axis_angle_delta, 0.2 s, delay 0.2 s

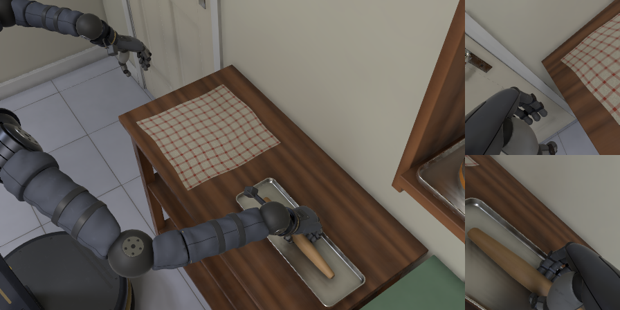R 527 -646 825, 0 0 -100, 100 -9 0, 28, tips 15 24 124, 21 68 126, 4 67 125, -13 66 122, -28 64 109. L 567 76 914, 0 0 -100, -98 17 0, 42, tips 15 -19 124, 21 -75 125, 4 -76 125, -12 -76 122, -28 -78 109. Base. Camera -47 -1044 1955, 43 48 -76, 73 -69 -2

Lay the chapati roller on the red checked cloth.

right position: 0.0 0.0 1.8; gripper: 1.4; thumb: 0.1 1.7 -0.4; index: 0.0 -1.0 -0.2; middle: 0.0 -0.4 -0.2; ring: 0.0 -0.2 -0.1; little: 0.0 0.0 0.0
left position: 0.0 0.0 0.0; gripper: 4.2; thumb: 0.0 0.0 0.0; index: 0.0 0.1 0.0; middle: 0.0 0.0 0.0; ring: 0.0 0.0 0.0; little: 0.0 -0.1 0.0
base: 0.0 0.0 0.0
